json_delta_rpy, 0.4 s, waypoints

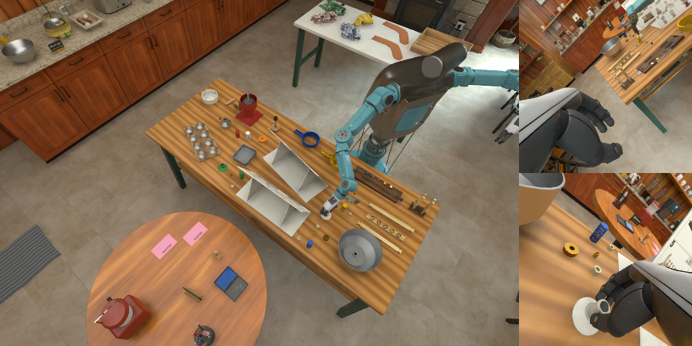R 438 -692 41, 0 1 -100, 17 -99 -1, 17, tips 15 31 124, 24 62 125, 7 62 125. L 474 262 336, 0 0 -100, -50 87 0, 28, tips 15 -26 124, 24 -68 125, 6 -68 125. Base. Camera 943 -1290 1527, -50 19 -84, 35 94 0

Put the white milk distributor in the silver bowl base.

{"right": {"position": {"x": 66.0, "y": 89.1, "z": 105.0}, "rotation": {"roll": -0.3, "pitch": 0.0, "yaw": 25.3}, "grip": 0.02, "thumb": {"thumb_x": 0.2, "thumb_y": 5.4, "thumb_z": -1.3}, "index": {"index_x": -0.4, "index_y": -1.9, "index_z": -0.5}, "middle": {"middle_x": -0.1, "middle_y": -3.3, "middle_z": -1.0}}, "left": {"thumb": {"thumb_x": -0.6, "thumb_y": 0.0, "thumb_z": 0.3}, "index": {"index_x": -0.1, "index_y": 0.1, "index_z": 0.0}, "middle": {"middle_x": 0.3, "middle_y": 0.1, "middle_z": 0.5}}}
